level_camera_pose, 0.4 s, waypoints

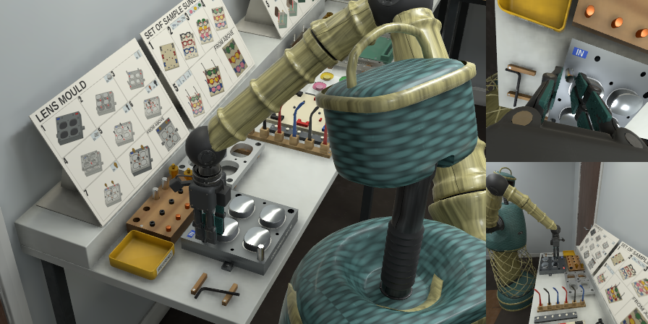R -81 1040 1165, 0 100 0, 41 0 91, 26. Base. Camera 1115, 0 59 81, 100 1 0
R480760541500600500541500591026 B500500500

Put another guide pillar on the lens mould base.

R478754543500600500541500591026
